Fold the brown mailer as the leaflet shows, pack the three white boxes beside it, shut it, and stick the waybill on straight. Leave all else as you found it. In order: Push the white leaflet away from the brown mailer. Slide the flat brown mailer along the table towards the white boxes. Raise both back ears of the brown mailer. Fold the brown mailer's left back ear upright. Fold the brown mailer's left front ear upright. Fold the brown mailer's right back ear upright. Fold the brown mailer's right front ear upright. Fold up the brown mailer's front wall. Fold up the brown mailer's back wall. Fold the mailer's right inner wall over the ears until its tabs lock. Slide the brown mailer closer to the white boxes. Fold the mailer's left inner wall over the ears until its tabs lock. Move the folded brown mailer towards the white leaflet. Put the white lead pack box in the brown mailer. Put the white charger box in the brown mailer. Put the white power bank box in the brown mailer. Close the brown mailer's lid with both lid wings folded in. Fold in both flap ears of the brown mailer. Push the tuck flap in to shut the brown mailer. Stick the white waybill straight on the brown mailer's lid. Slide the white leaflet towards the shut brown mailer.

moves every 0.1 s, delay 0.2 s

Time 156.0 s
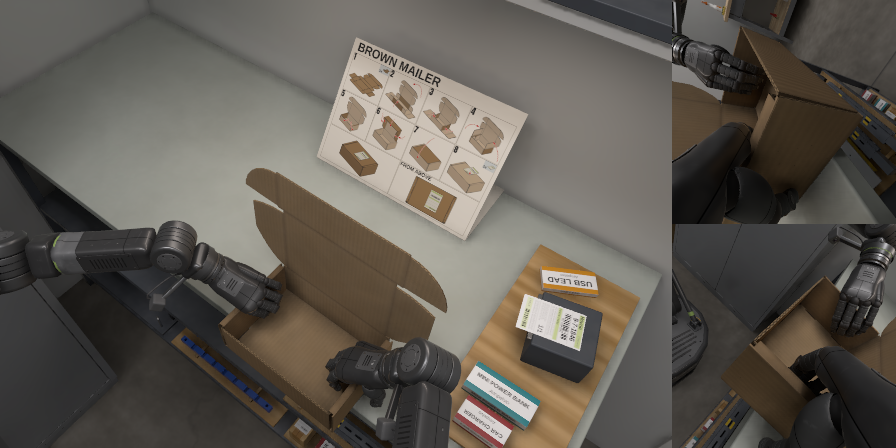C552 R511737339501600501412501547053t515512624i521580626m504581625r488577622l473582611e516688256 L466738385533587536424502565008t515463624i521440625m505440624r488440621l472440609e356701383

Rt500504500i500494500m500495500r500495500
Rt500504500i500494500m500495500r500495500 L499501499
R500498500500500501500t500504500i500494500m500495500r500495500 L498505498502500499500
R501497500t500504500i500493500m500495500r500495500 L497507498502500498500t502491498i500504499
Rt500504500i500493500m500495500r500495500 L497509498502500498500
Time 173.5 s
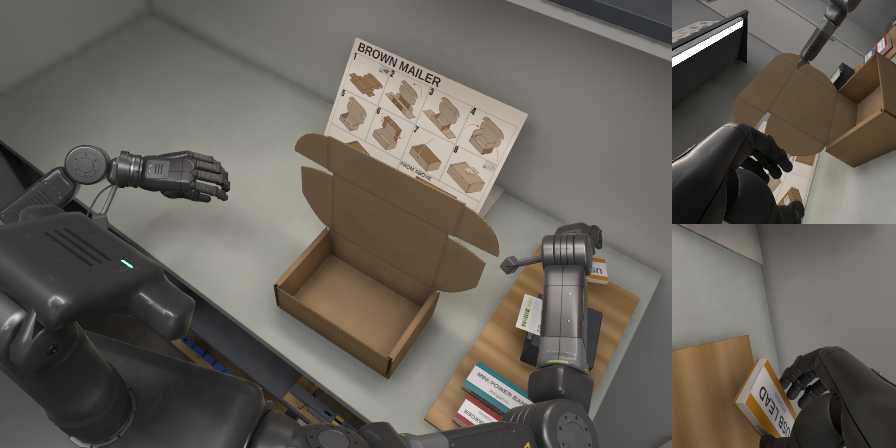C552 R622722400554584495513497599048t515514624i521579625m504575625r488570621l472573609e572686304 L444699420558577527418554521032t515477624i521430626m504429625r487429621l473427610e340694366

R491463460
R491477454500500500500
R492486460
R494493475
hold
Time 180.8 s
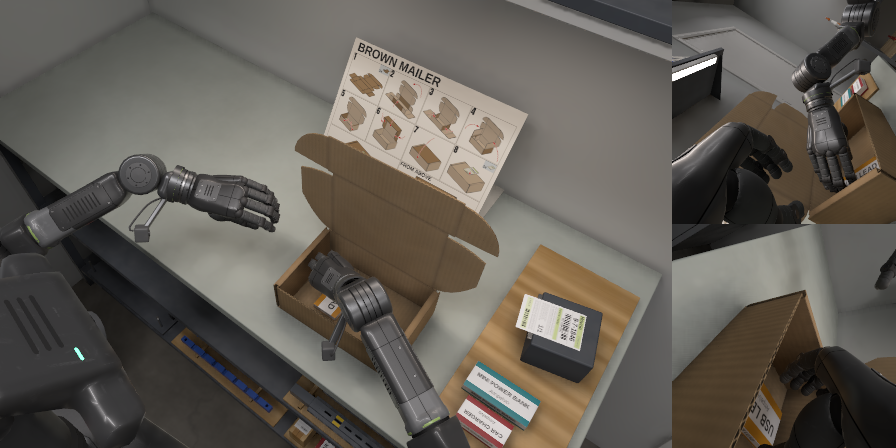C552 R504730392529584546418497557069t515505624i521588625m504589625r488589622l473589609e545705290 L468699403562577512426554540032t515477624i521430626m504429625r487429621l473427610e355694376

R535469462497510504500l500501500
R545484451496513505500
R551492446496515505500
R553495444496516505500
R554496444496516505500
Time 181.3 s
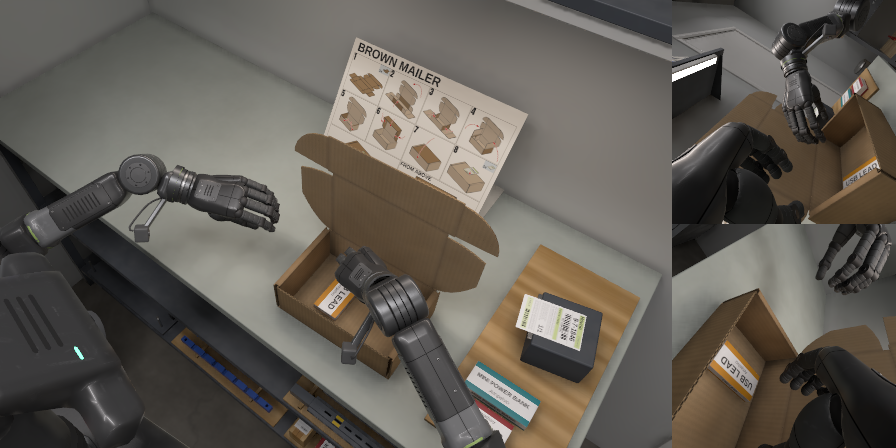C552 R519713377530587538427495569069t515505624i521588625m504589625r488589622l473591609e555697281 L468699403563577512426554540032t515477624i521430626m504429625r487429621l473427610e355694376

R553495444496516506500
R552495444496516506500
R551496445496516505500
R550497447496517505500
R546498452496520505500
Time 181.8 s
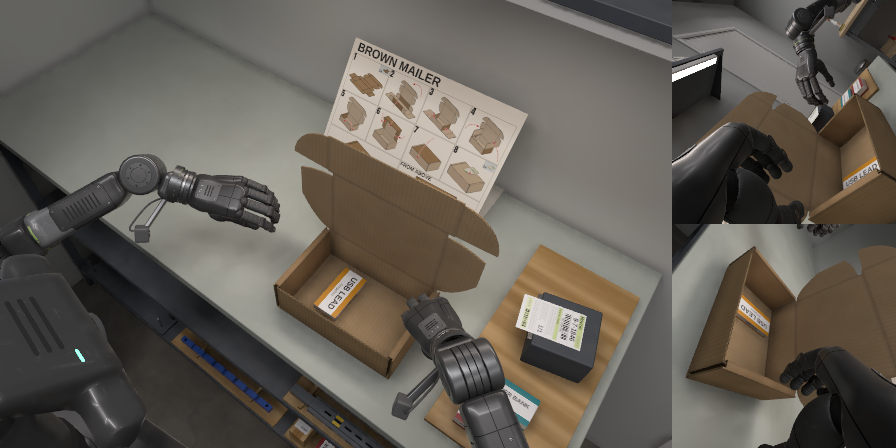C552 R545711350530592524449494586069t515505624i521588625m504589625r488589622l473591609e564687249 L468699403562577512426554540032t515477624i521430626m504429625r487429621l473427610e355694376

R539499460497525504500
R529502470498531503500
R520505480498538502500
R512508490499543501500
R505510498500548501500
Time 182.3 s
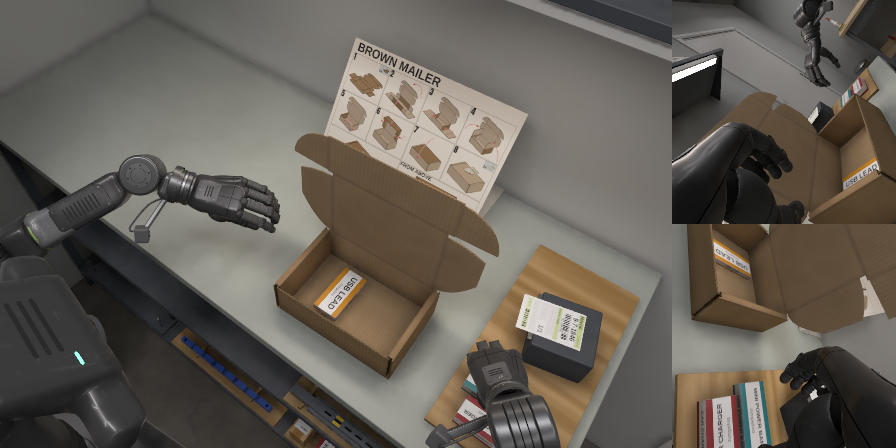C552 R564712330530595508487496599069t515505624i521588625m504589625r488589622l473591609e564668226 L468699402562577512426554540032t515477624i521430626m504429625r487429621l473427610e355694376

R502509502500546500500
R500507503500539499500
R499504502500527499500
hold
R499500500499504500500
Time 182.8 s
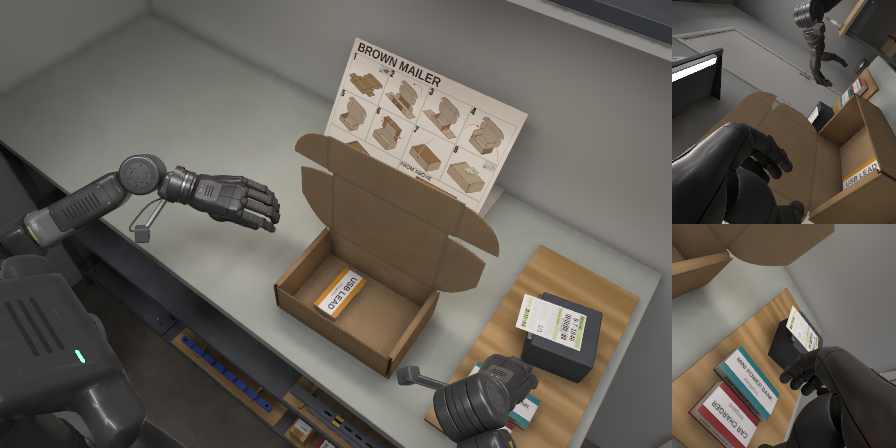C552 R567716328527596488550497586069t515505624i521588625m504589625r488589622l473591609e563683237 L468699403562577512426554540032t515477624i521430626m504429625r487429621l473427610e355694376

hold
R499500500
R499501500
R498507499
R497516497
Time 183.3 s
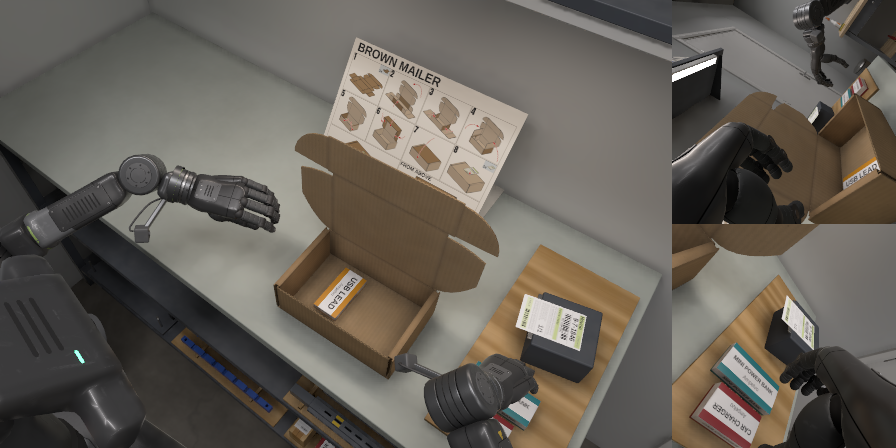C552 R566717328525595484560497580069t515505624i521588625m504589625r488589622l473591609e563687242 L468699403562577512426554540032t515477624i521430626m504429625r487429621l473427610e355694376

R495524494
R495528493e497501489
R496527495
R498522497
R499517499
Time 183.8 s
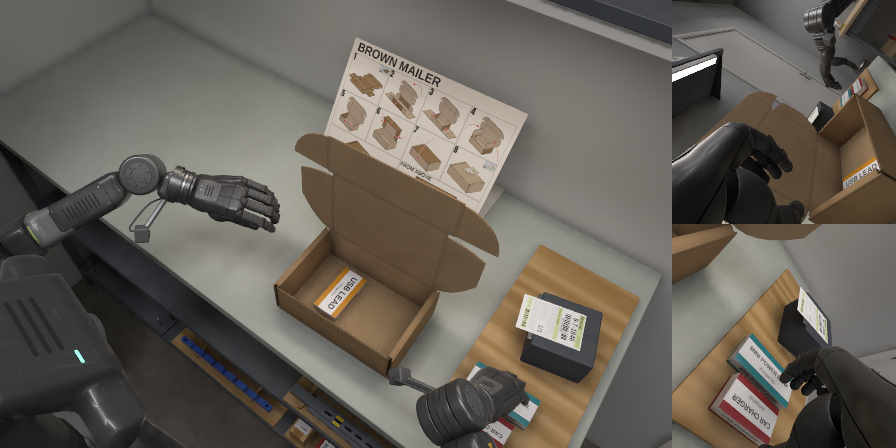C552 R565726326525595484560497580069t515505624i521588625m504589625r488589622l473591609e562688239 L468699403562577512426554540032t515477624i521430626m504429625r487429621l473427610e355694376

R499514499
R498511498
R497507497
R497506496
R497506496
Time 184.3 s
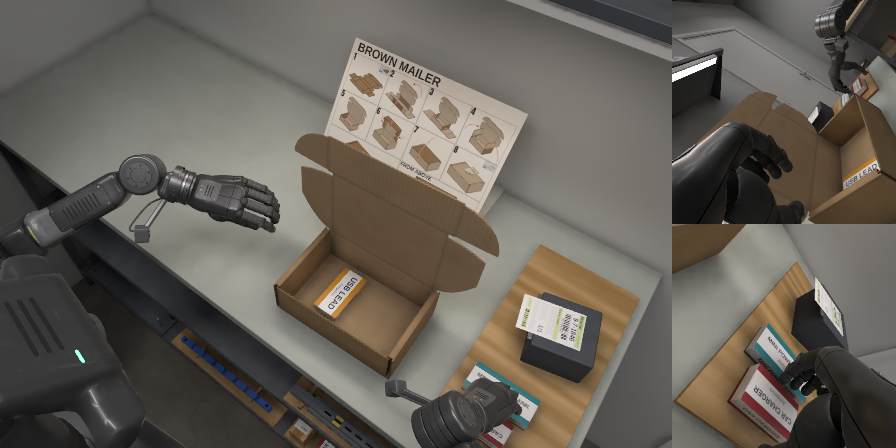C552 R564734325525595484560497580069t515505624i521588625m504589625r488589622l473591609e560690237 L468699403562577512426554540032t515477624i521430626m504429625r487429621l473427610e355694376

R497508497
R498509497i500498500
R501506500500501500500
R502504502
hold
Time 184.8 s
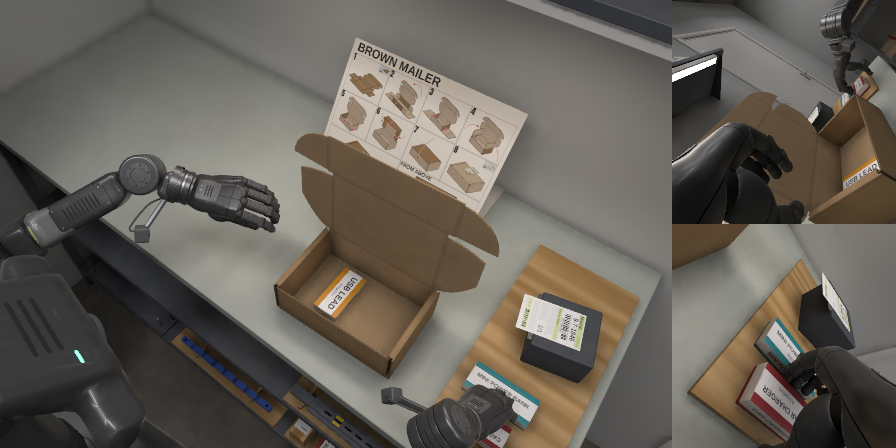C552 R563738323525595484560497580069t515505624i521588625m504589625r488589622l473591609e560690235 L468699403562577512426554540032t515477624i521430626m504429625r487429621l473427610e355694376

hold
R500499501
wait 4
R500500500
hold
hold
hold
Rt500506500i500495500m500495500r500495500l500495500
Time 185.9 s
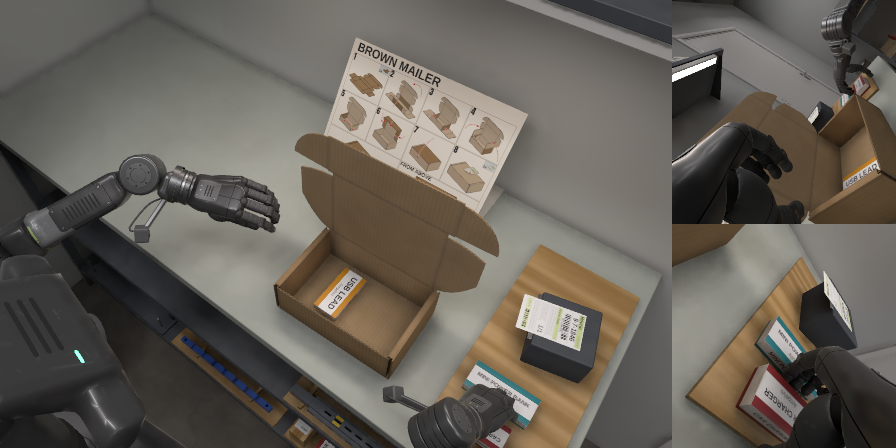C552 R564739324525595484561497579068t515505624i521588625m504589625r488589622l473591609e559691236 L468699403562577512426554540032t515477624i521430626m504429625r487429621l473427610e355694376

hold
Ri500495500m500495500r500495500l500495500
Rt500505500i500495500m500495500r500495500l500495500
Ri500495500m500495500r500495500l500494500
Rt500504500i500495500m500495500r500495500l500495500
Rt500504500i500495500m500495500r500495500l500495500
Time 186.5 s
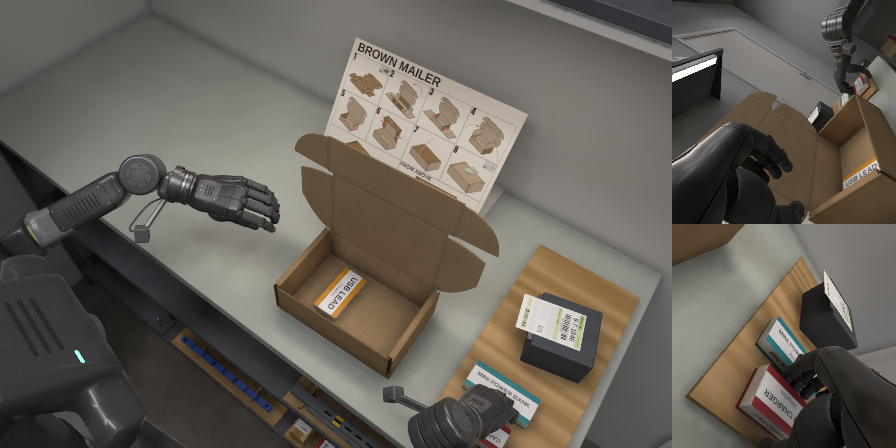C552 R564739324525595484561497579056t515511624i521582625m504583625r488583622l473583609e559691236 L468699403562577512426554540032t515477624i521430626m504429625r487429621l473427610e355694376

Rt500504500i500495500m500495500r500495500l500494500
Rt500499500i500499500m500495500r500495500l500495500
Rt500504500i500499500m500500499r500499500l500498500
Rt500509499i500498499m500500499
Rt500514498i500495499m500499499r500499500
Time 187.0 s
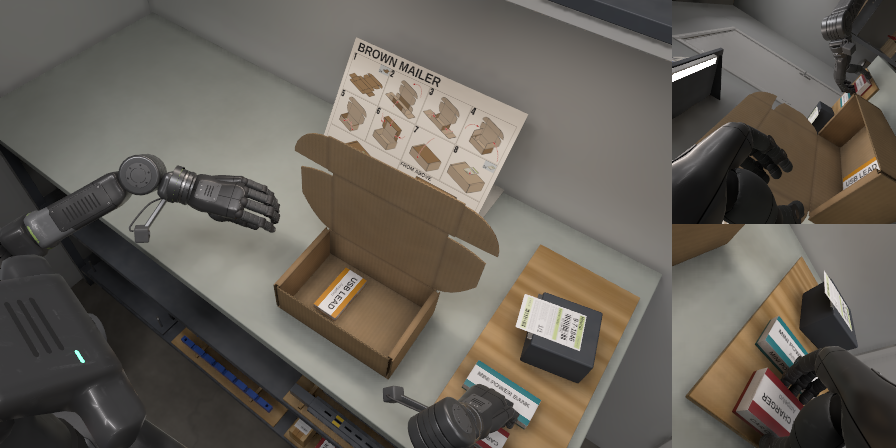C552 R564739324525595484561497579047t516513624i521576625m504576626r488576622l473574609e559691236 L468699403562577512426554540032t515477624i521430626m504429625r487429621l473427610e355694376

hold
Ri500493500m500496500l500499500
hold
hold
hold
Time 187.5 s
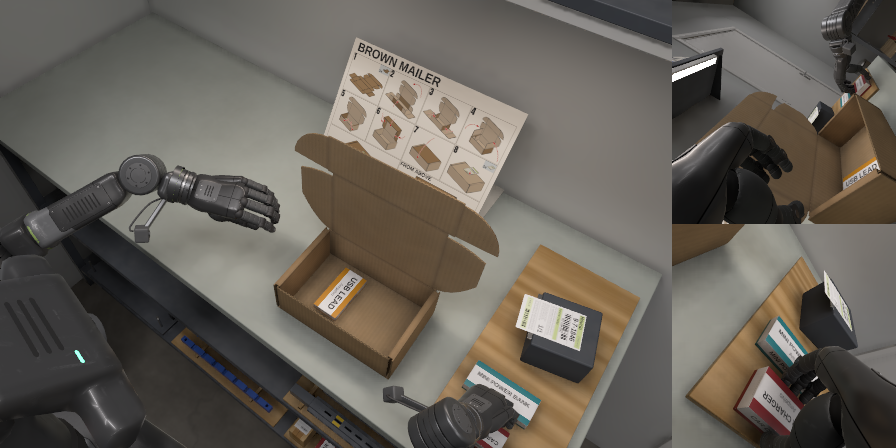C552 R564739324525595484561497579045t516516624i521576625m504577625r488577622l473574609e559691236 L468699403562577512426554540032t515477624i521430626m504429625r487429621l473427610e355694376

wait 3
R500492500
R500478500
R500459501
R500441500500499500500
R500438500500492500500
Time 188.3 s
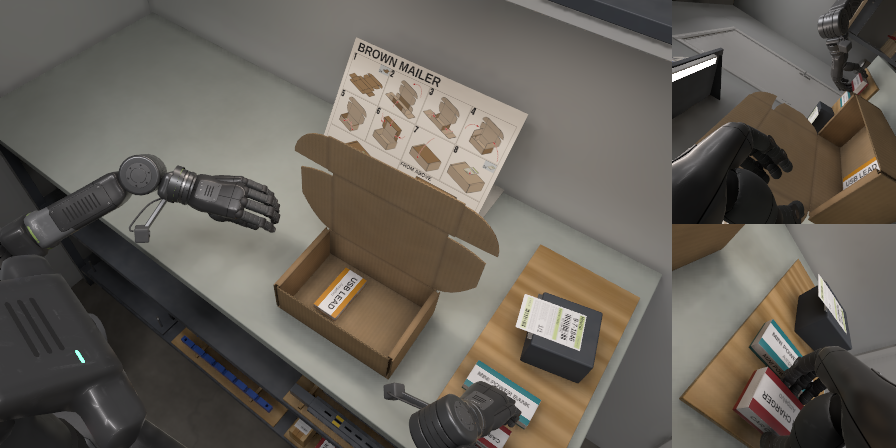C552 R564736324525595484561497579045t516516624i521576626m504576626r488576622l473573609e560691236 L468699403562577512426554540032t515477624i521430626m504429625r487429621l473427610e355694376

R501447501500482500500
R501466502499469500500
R502483503499457500500
R500495506500451500500t498511499r500497499
R496498512501452501500
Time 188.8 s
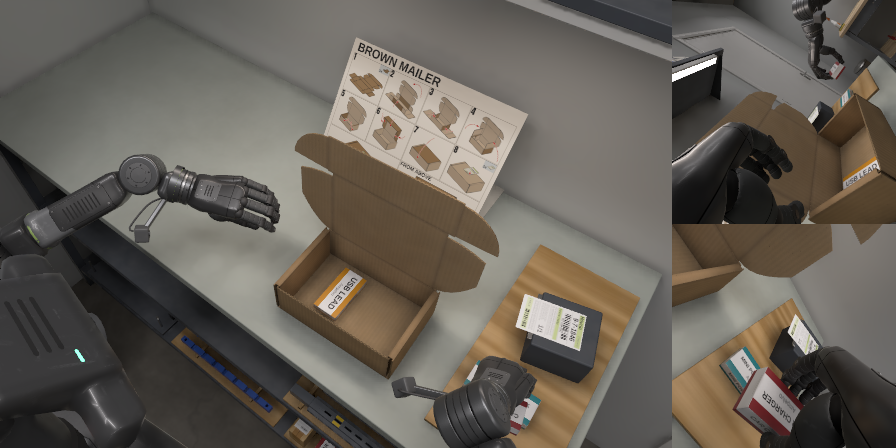C552 R564711325529595492536497593045t516516624i521576626m504576626r488576622l473573609e564678233 L468699403562577512426554540032t515477624i521430626m504429625r487429621l473427610e355694376

R488499523501456501500
R479499534501461501500
R468500544501467501500
R459500552501472500500e504544562
R452500558500476500500t500512498r500499500e500540574
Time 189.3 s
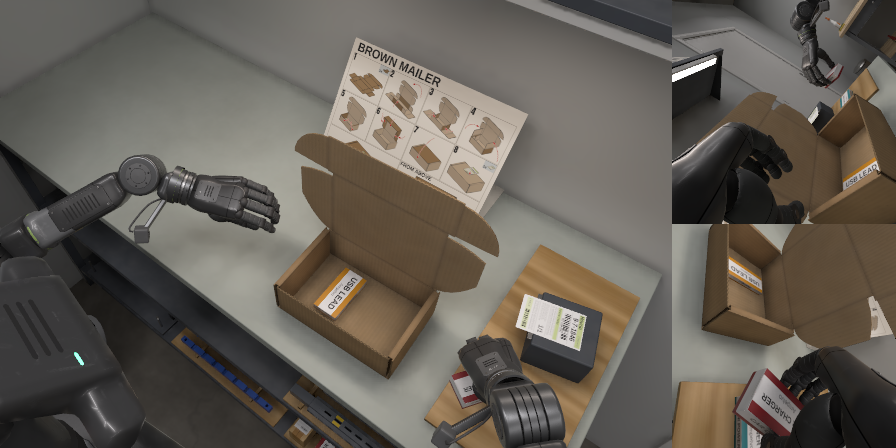C552 R559710336526596513464497593045t515515624i521575626m504576625r487576622l473573609e564672230 L468699402562577512426554540032t515477624i521430626m504429625r487429621l473427610e355694376

R449499560500478500500e495531579
R448500561500478500500e490523579
R450502558501479499500
R457510550501482500500
R465521540501486500500
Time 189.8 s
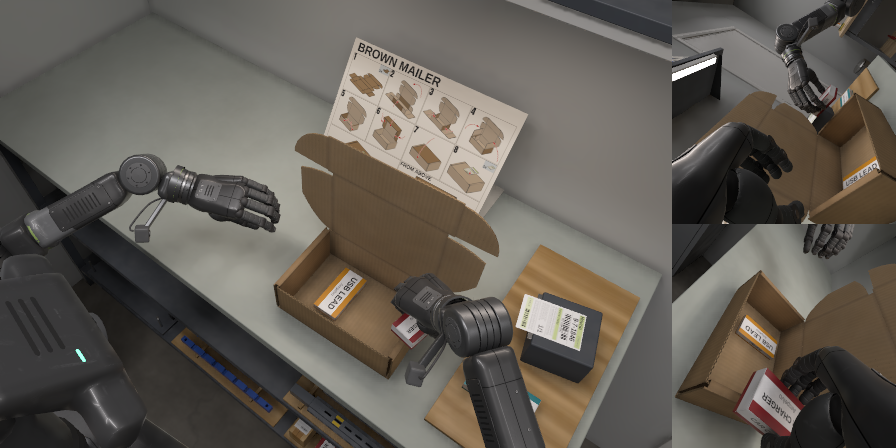C552 R535711364519596522430497572045t515516624i521575626m504576626r487576622l473573609e563690264 L468699403562577512426553540032t515477624i521430626m504429625r487429621l473427610e355694376

R476536526500491500500
R486548513
R494551505501499500500
R497545500
R499534500
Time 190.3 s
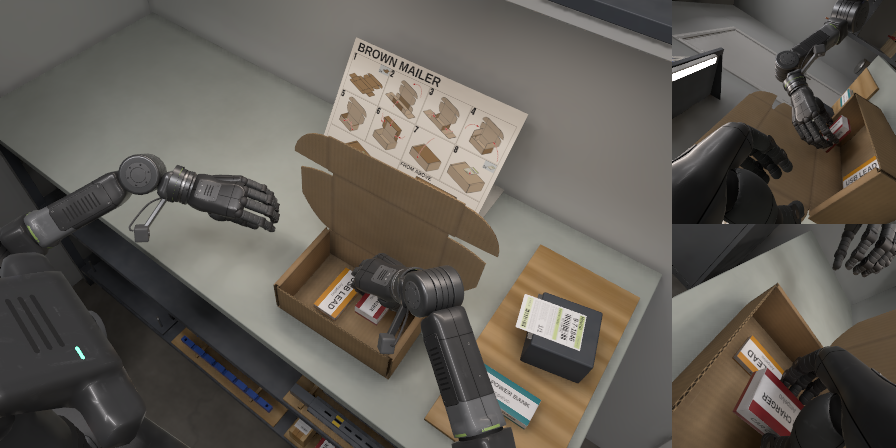C552 R522726380515596525419497558045t515516624i521575626m504576626r487576622l473573609e554697283 L468699403562577512426554540032t515477624i521430626m504429625r487429621l473427610e355694376

R499525499t501512499i499494499
R500515499
R500506499
hold
hold
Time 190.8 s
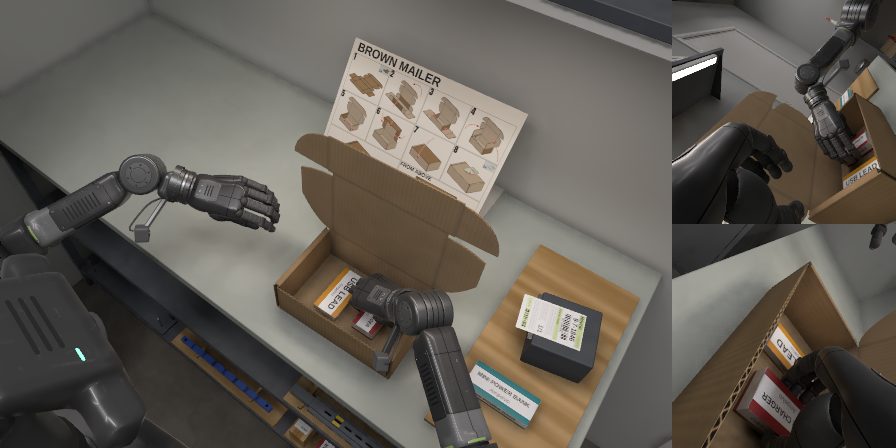C552 R521740380515595526419497558045t515516624i521576626m504576626r487576622l473573609e551703281 L468699403562577512426554540032t515477624i521430626m504429625r487429621l473427610e355694376

hold
hold
R500499498
hold
R501499498
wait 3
Rt500509499i500495499m500498499
Rt500503500i500498500m500499500r500499500
Rt500499500i500501500m500501500r500501500l500501500
Rt500499500i500501500m500501500r500502500l500502500
Rt500498500i500502500m500502500r500502500l500503500
Rt500498500i500502500m500503500r500503500l500503500
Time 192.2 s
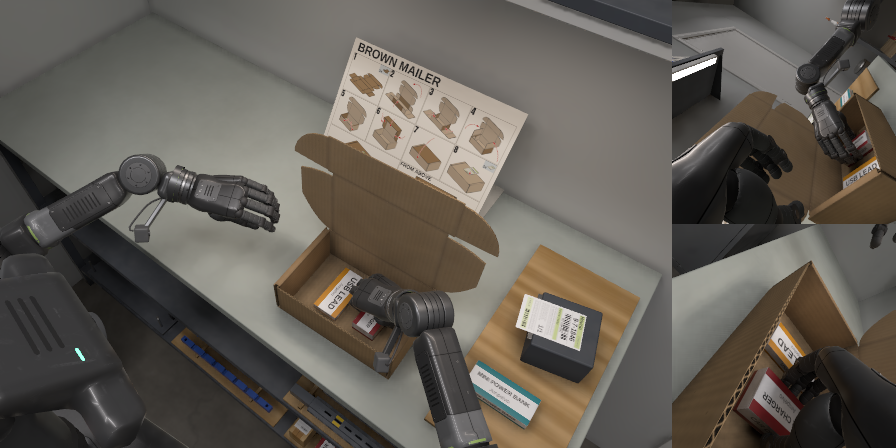C552 R521740380515595526419497558048t515514625i520577626m504577626r487577622l473573609e551704280 L468699403562577512426554540032t515477624i521430626m504429625r487429621l473427610e355694376

Rt500495500i500506500m500506500r500506500l500507500
Rt500491500i500511500m500510500r500511500l501513500
hold
hold
R500494499l500501500
R500469499l499502500
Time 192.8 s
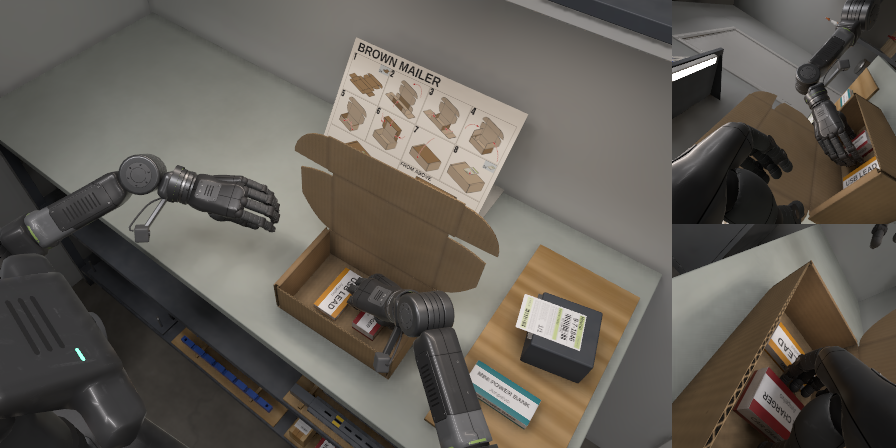C552 R521740380515595526419497558067t515506625i521588626m504587626r487588622l473588609e551704280 L468699403562577512426554540032t515477624i521430626m504429625r487429621l473427610e355694376

R502442497l499502499
R510432491500503500500
R520443482500507500500
R537463470500513499500
R551478459501518499500
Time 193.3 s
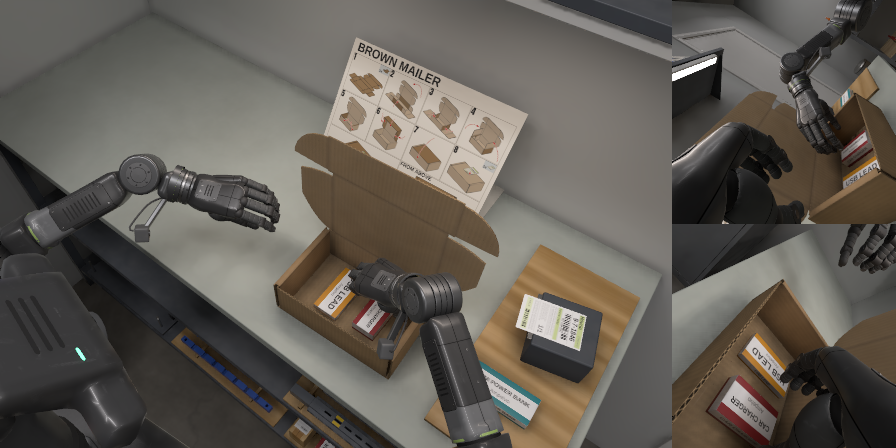C552 R523723379515595526419497559070t515504625i521589626m504589626r487590622l473588609e555697282 L468699403562577512426554540032t515477624i521430626m504429625r487429621l473427610e355694376

R560490452501521499500
R563493450501522499500
R563495451501522498500
R561496453501523498500
R554498459500526498500
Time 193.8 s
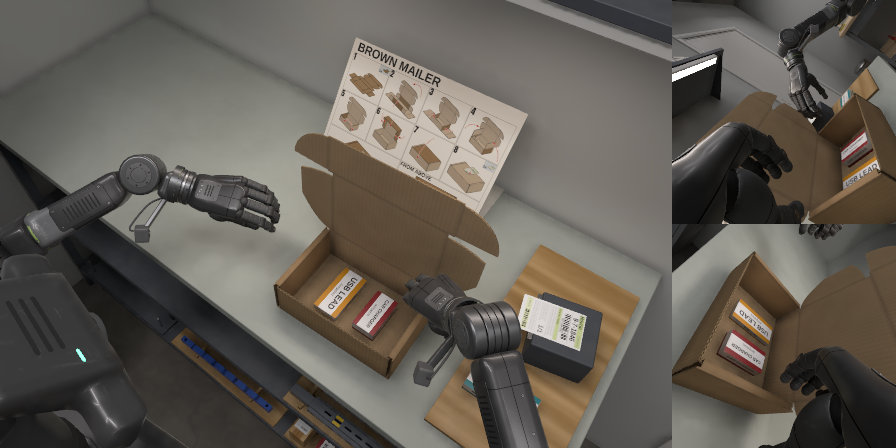C552 R547712360523595522440497580070t515504625i521589626m504589626r487590622l473587610e563689259 L468699403562577512426554540032t515477624i521430626m504429625r487429621l473427610e355694376

R546499466500531499500
R533502477500537499500
R524506486500543499500
R514509495500548499500
R508511502500550499500
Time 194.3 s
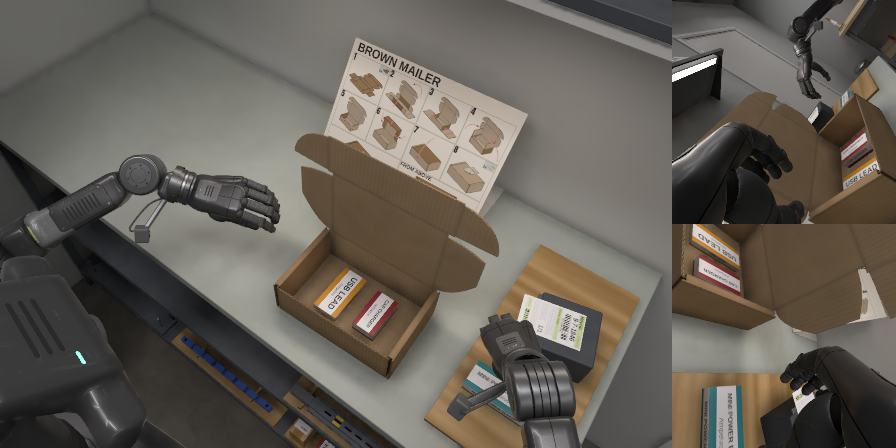C552 R572712342533594509483497598070t515504625i521589626m504589626r487590622l473587610e565680238 L468699403562577512426554540032t515477624i521430626m504429625r487429621l473427610e355694376

R503509505500545499500
R501506504500536499500
R500503502499521499500
hold
hold
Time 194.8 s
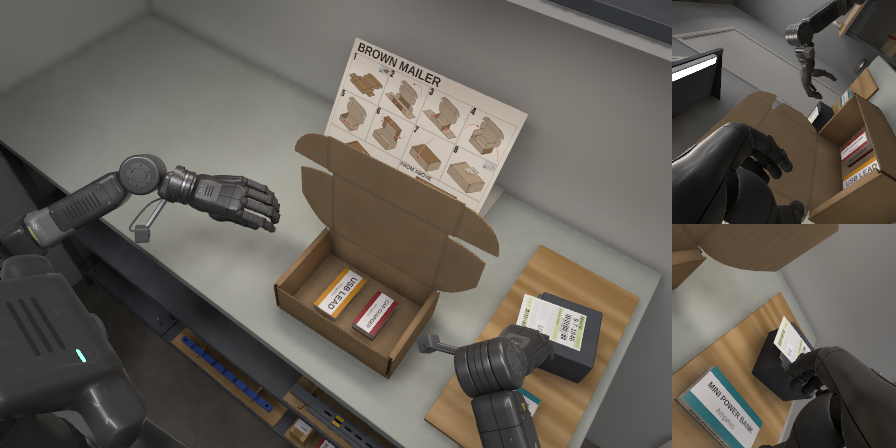C552 R577716340531594485554496584070t515504625i521589626m504589626r487590622l473587610e562691252 L468699403562577512426554540032t515477624i521430626m504429625r487429621l473427610e355694376

R499499499500500500500
R499499500
hold
R499505500t500501500i500501500r500499500
R500513500t500506500i500498500m500498500
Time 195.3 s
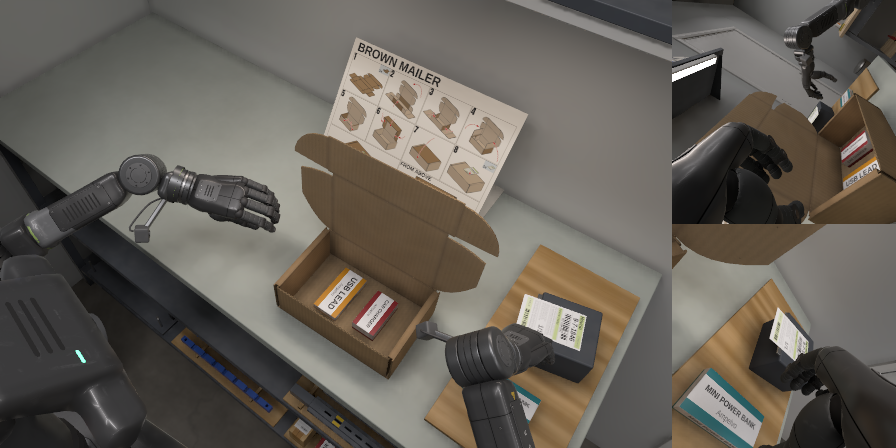C552 R577717340530594482560497580070t515504625i521589626m504589626r487590622l473587610e562693255 L468699403562577512426554540032t515477624i521430626m504429625r487429621l473427610e355694376

R500525500t500501500i500501500m501500500
R501533501t500505500i500498500m500499500e495508494
R500536501t500498500i501500500m500501500e495508494
R500533501
R500527500
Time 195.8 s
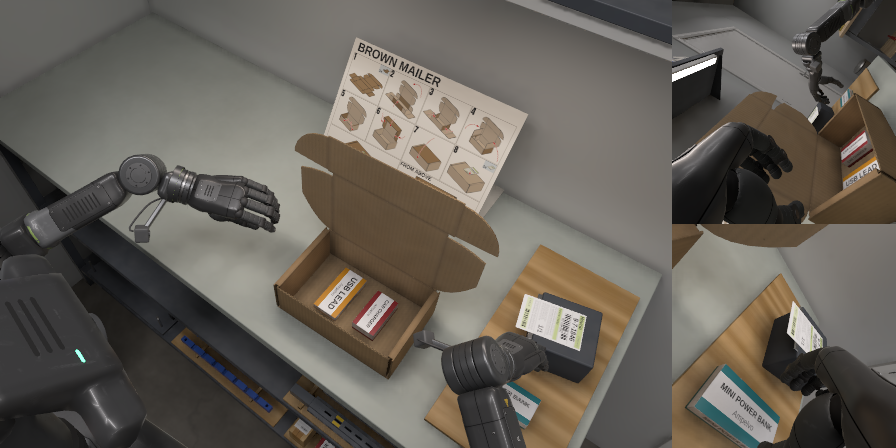C552 R577725341530594482560497580066t515507625i521589626m504588626r487589622l473587610e560695253 L468699403562577512426554540032t515477624i521430626m504429625r487429621l473427610e355694376

R500522500
R499516499
hold
hold
hold
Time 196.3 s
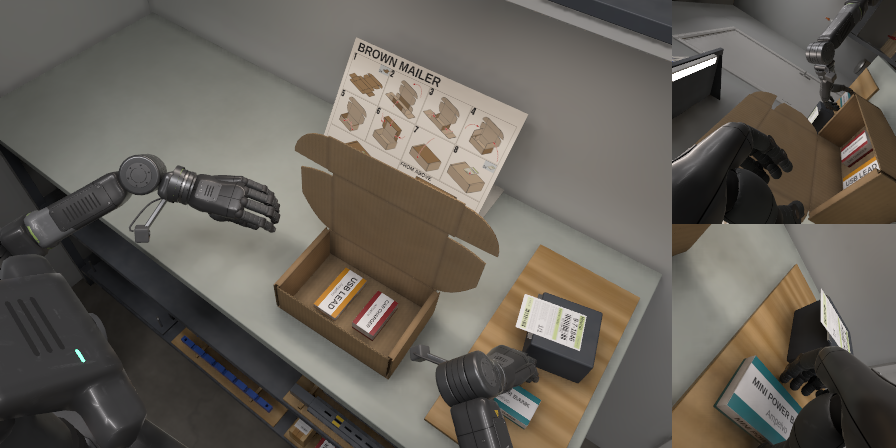C552 R577739341530594482560497580068t515506625i521589626m504589626r487589622l473587610e558699252 L468699403562577512426554540032t515477624i521430626m504429625r487429621l473427610e355694376

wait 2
Rt500504500i500496500m500495500r500496500l499498500
Rl499498500
Rm500495500r500495500l499500499
Rt500499500i500496500m500495500r500495500l499503498
Ri500496500m500495500r500495500
Ri500496500m500494500r500495500
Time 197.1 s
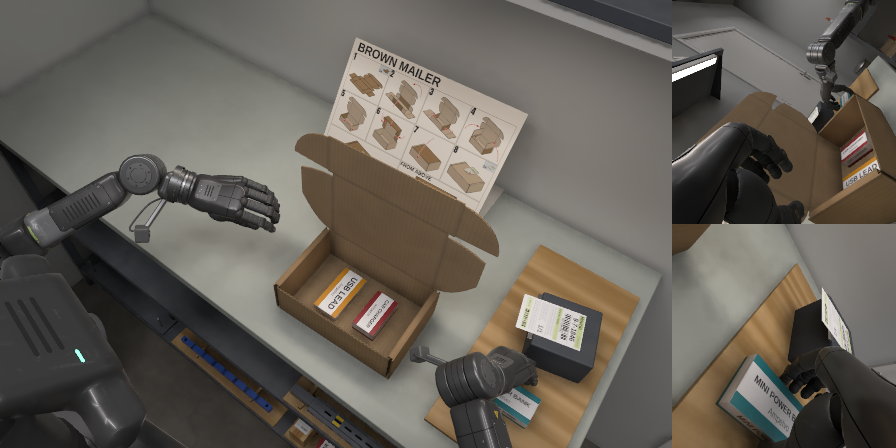C552 R577739341530594482560497580061t515508625i521585626m504583626r487584622l473582611e558699252 L468699403562577512426554540032t515477624i521430626m504429625r487429621l473427610e355694376

Ri500496500m500494500r500495500l499508498
Ri500495500m500500499r500495500
Ri500495500r500495500
Ri500494500r500494500
Rt500503500i500498499m500499500r500497500
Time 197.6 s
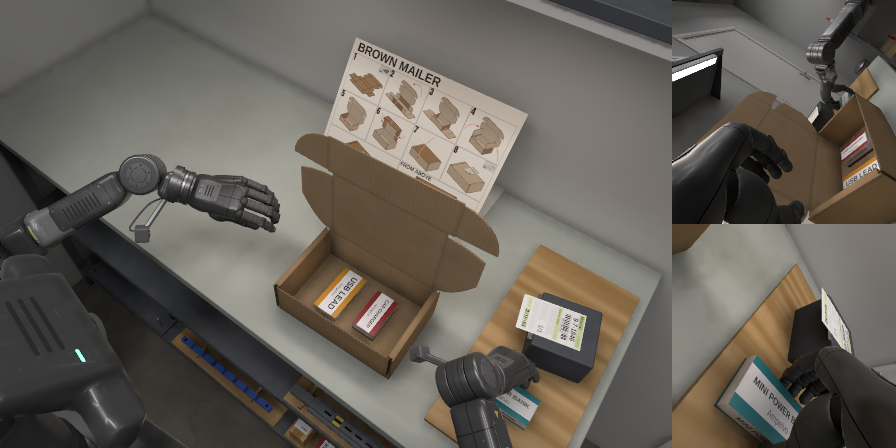C552 R577739341530594482560497580057t515506625i521578626m504578626r487577622l472588610e558699252 L468699403562577512426554540032t515477624i521430626m504429625r487429621l473427610e355694376

Rt500508500i499497499m500497500
Rt500513500i499496499m500496500
Rt500513500
Rt500512499i500493499m500497499r500498500
Rm500496499
hold
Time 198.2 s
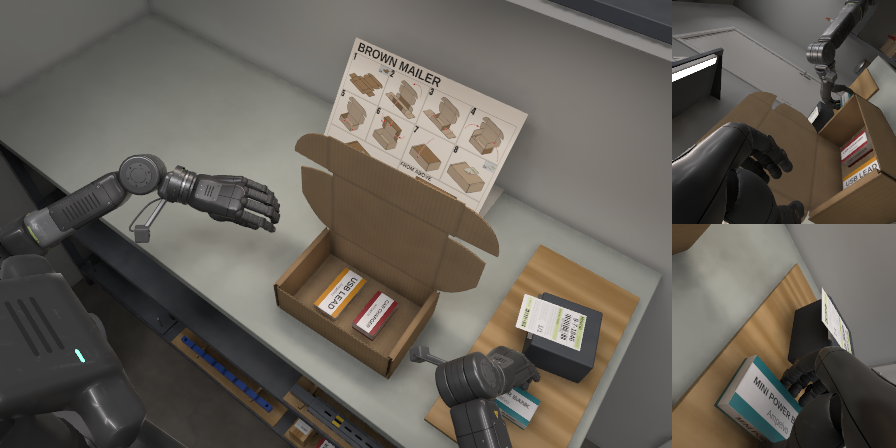C552 R577739341530594482560497580054t515508625i521577625m504577625r487573622l472590609e558699252 L468699403562577512426554540032t515477624i521430626m504429625r487429621l473427610e355694376

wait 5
R500492500
R500478500
R500459500500499500500
R499441500
R498437499500493500500
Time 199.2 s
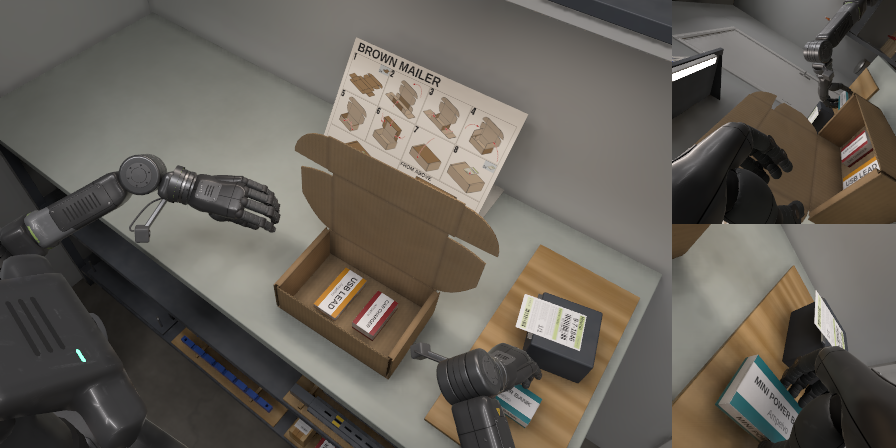C552 R577734341530594482560497580053t515508624i521576625m504577625r487572622l472590609e559698252 L468699403562577512426554540032t515477624i521430626m504429625r487429621l473427610e355694376

R498446498500483500500
R497465496500469501500
R496482494500458501500
R492493496500453500500
R486497501501453500500
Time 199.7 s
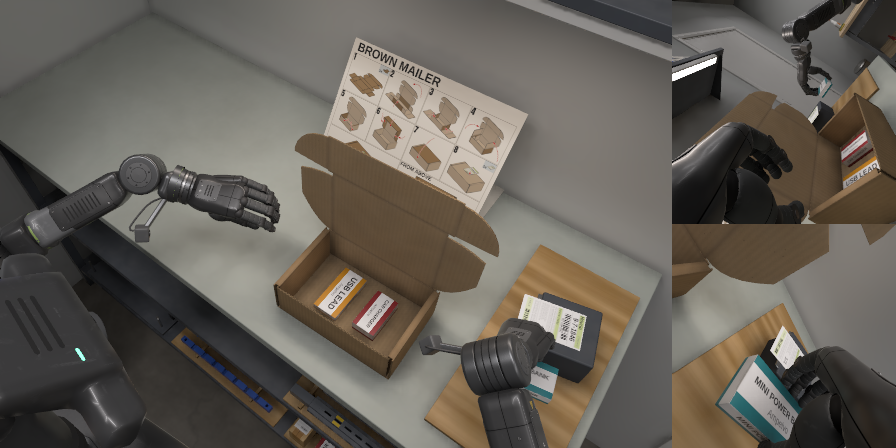C552 R576711341533594490535497594053t515508624i521576625m504577625r487572622l472590609e564688250 L468699403562577512426554540032t515477624i521430626m504429625r487429621l473427610e355694376

R476498511501457501500r500498499
R467499521501463501500
R456500531500470500500
R446500539500476500500
R439499544500480500500
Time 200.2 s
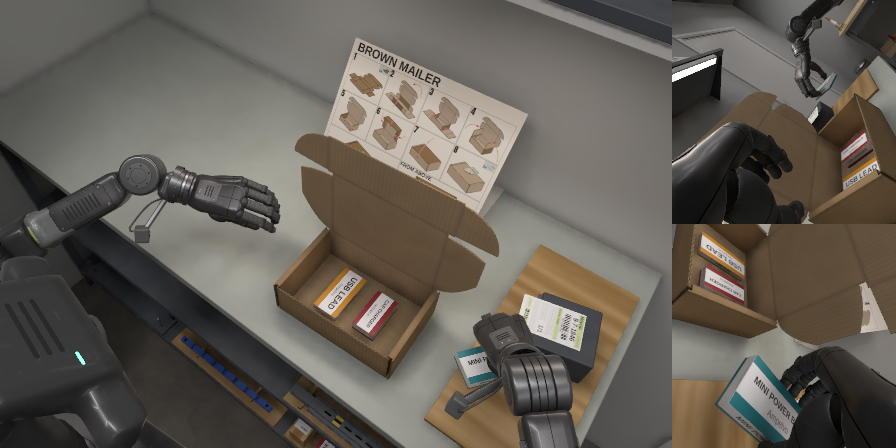C552 R566710346531594515466497594053t516508624i521576625m504577625r487572622l472590609e565681240 L468699402562577512426554540032t515477624i521430626m504429625r487429621l473427610e355694376

R436498547500482501500
R436498548500483500500
R436499548500484500500
R436499547501483500500
R436499546501483500500
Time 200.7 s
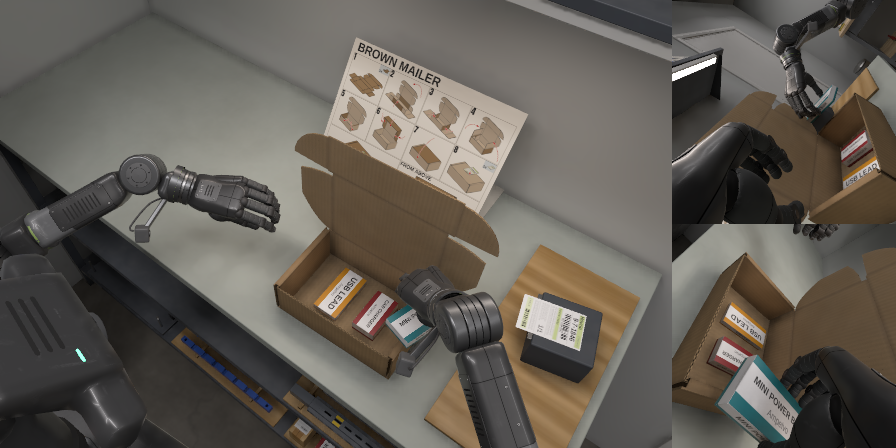C552 R537710368525594523437497578053t516508624i521576625m504577625r487572622l472590609e562691267 L468699403562577512426553540032t515477624i521430626m504429625r487429621l473427610e355694376

R441504542501485500500
R450513536500488500500
R464527525500491501500
R479541514t498512500
R490548506501498501500
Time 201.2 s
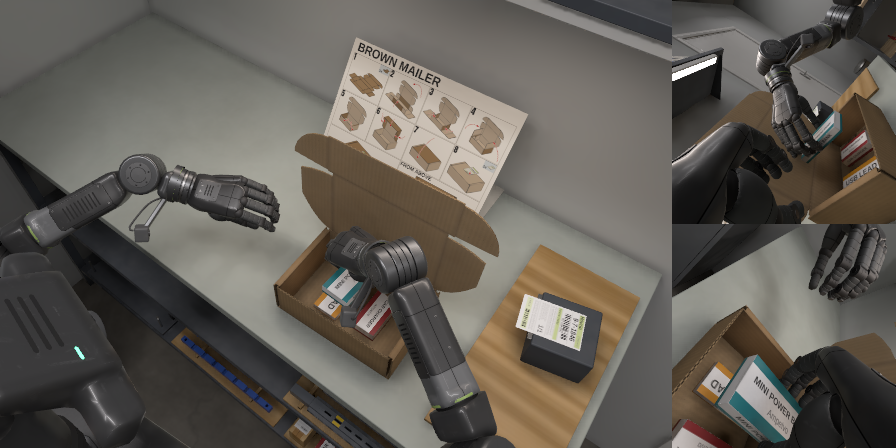C552 R510713387519594528421497562053t516508624i521576625m504577625r487572622l472590609e550695294 L468699403562577512426554540032t515477624i521430626m504429625r487429621l473427610e355694376

R497544501
R499533500
R500524499
R500515499
hold
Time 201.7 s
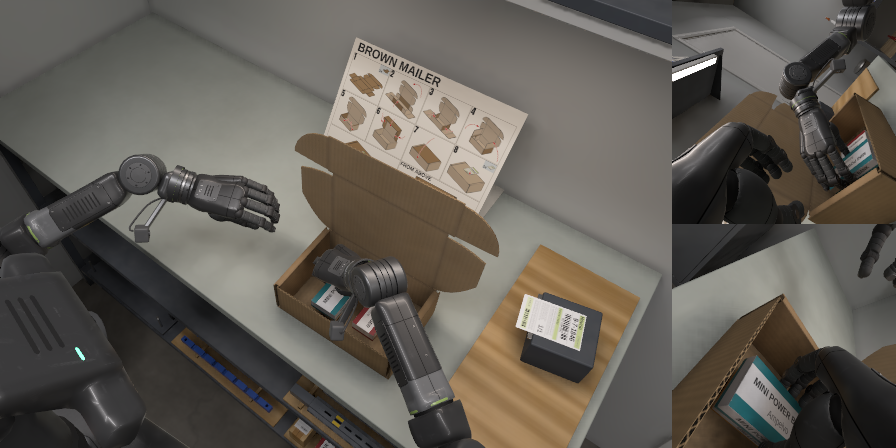C552 R504734392517594530419497558053t515508625i521576625m504577625r487572622l472590609e544703295 L468699403562577512426554540032t515477624i521430626m504429625r487429621l473427610e355694376

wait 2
Rt500512499r501498500
Rt500509500i500496500m500498500r501499500
Rt500503500i500499500m500499500r500499500
Rt500499500i500501500m500501500r499500500
Rt500499500m500501500r500501500l500501499
R500499498500500499500t500498500i500502500m500502500r500503500l500502499
Rt500498500i500502500m500502500r500503500l500504499
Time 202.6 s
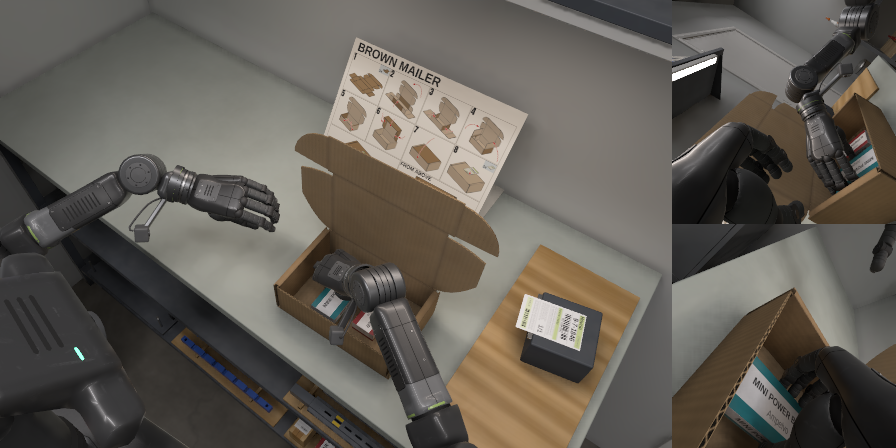C552 R504737392517594530419496558055t515507625i521577626m504577625r487572622l472590609e543705294 L468699403562577512426554540032t515477624i521430626m504429625r487429621l473427610e355694376

Rt500496500i500506500m500506500r500507500l499506498
R500499499t500498500i500508500m500508500r500511500l500504498
Rt500500499i500507500r500512500l501500500
Rt500503500l501498501
Rl500497501
